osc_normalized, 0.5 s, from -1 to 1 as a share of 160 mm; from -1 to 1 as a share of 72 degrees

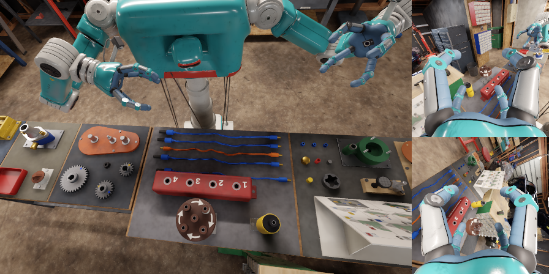R 387 -47 1249, 14 90 -41, 97 -4 24, 94, tips 0 -56 123, 52 0 123, 0 52 123, -52 0 123. L 360 402 1305, 67 -74 -5, -57 -56 60, 94, tips 0 56 124, 51 0 123, 0 -51 123, -51 0 123. Base. Camera 708 143 1628, -45 -9 -89, -5 100 -8

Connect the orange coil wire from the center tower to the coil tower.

[-0.079, 0.201, -0.357, -0.241, -0.193, 0.106, 0.06, 0.000, 0.082, 0.000, -0.104, 0.000, 0.000, 0.000, -0.104, 0.000, 0.104, 0.000, 0.000, 0.218, -0.235, 0.058, -0.411, 0.264, -0.141, 0.06, 0.000, -0.083, 0.000, -0.107, 0.000, 0.000, 0.000, 0.107, 0.000, 0.107, 0.000, 0.000, 0.000, 0.000, 0.000]
